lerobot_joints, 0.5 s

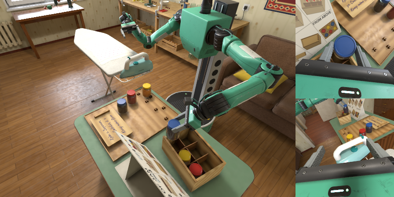R joints 40 29 -7 108 -75 87 -30, 558 -157 325, 4 96 -28, 99 -7 -10, 110. L joints 78 82 -75 73 -61 65 -52, 621 645 212, 54 -39 -75, -59 -81 0, 55. Torso joints 584. Base. Camera 916 1043 803, -28 -69 -67, -93 38 -1
{"right_j1.pos": 40.2, "right_j2.pos": 29.4, "right_j3.pos": -7.4, "right_j4.pos": 107.7, "right_j5.pos": -75.1, "right_j6.pos": 86.6, "right_j7.pos": -29.8, "right_grip.pos": 100, "left_j1.pos": 78.1, "left_j2.pos": 82.1, "left_j3.pos": -74.7, "left_j4.pos": 73.0, "left_j5.pos": -61.4, "left_j6.pos": 64.5, "left_j7.pos": -51.7, "left_grip.pos": 50, "t1.pos": 584.0, "forward.pos": 0.0, "left.pos": 0.0, "turn_left.pos": 0.0}

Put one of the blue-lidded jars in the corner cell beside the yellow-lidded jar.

{"right_j1.pos": 40.1, "right_j2.pos": 29.4, "right_j3.pos": -7.3, "right_j4.pos": 107.7, "right_j5.pos": -75.1, "right_j6.pos": 86.6, "right_j7.pos": -29.9, "right_grip.pos": 100, "left_j1.pos": 80.6, "left_j2.pos": 82.2, "left_j3.pos": -78.1, "left_j4.pos": 68.4, "left_j5.pos": -57.0, "left_j6.pos": 67.8, "left_j7.pos": -59.9, "left_grip.pos": 40, "t1.pos": 584.7, "forward.pos": 0.0, "left.pos": 0.1, "turn_left.pos": 0.0}
